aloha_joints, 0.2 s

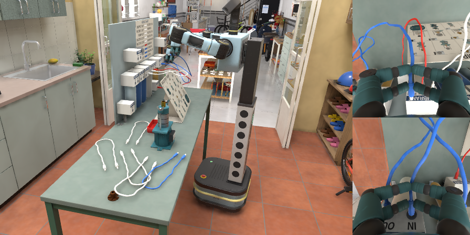R joints 91 30 -93 61 91 -86 -69, 600 -215 232, 4 0 -100, -18 98 0, 0, tips 19 -6 108, 19 7 107, -19 10 107, -19 -11 107. L joints 107 21 -92 92 106 -94 -12, 448 32 343, 1 1 -100, -14 99 0, 0, tips 18 7 107, 19 -7 107, -19 -11 107, -19 11 107. Torso joints 791. Base. Camera -306 1881 722, 34 -85 -40, -92 -38 3
[1.871, 0.370, -1.613, 1.600, 1.849, -1.632, -0.202, 0.00, 0.018, 0.007, 0.107, 0.019, -0.007, 0.107, -0.019, -0.011, 0.107, -0.019, 0.011, 0.107, 1.586, 0.520, -1.630, 1.067, 1.593, -1.501, -1.204, 0.00, 0.019, -0.006, 0.108, 0.019, 0.007, 0.107, -0.019, 0.010, 0.107, -0.019, -0.011, 0.107, 0.791, 0.000, 0.000, 0.000]

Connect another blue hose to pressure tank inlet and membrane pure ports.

[1.869, 0.367, -1.615, 1.589, 1.848, -1.633, -0.210, 0.00, 0.018, -0.005, 0.097, 0.019, 0.010, 0.091, -0.019, 0.007, 0.091, -0.019, -0.007, 0.091, 1.585, 0.487, -1.628, 1.006, 1.597, -1.508, -1.230, 0.00, 0.019, 0.005, 0.098, 0.019, -0.010, 0.090, -0.019, -0.007, 0.092, -0.019, 0.008, 0.090, 0.791, 0.000, 0.000, 0.000]
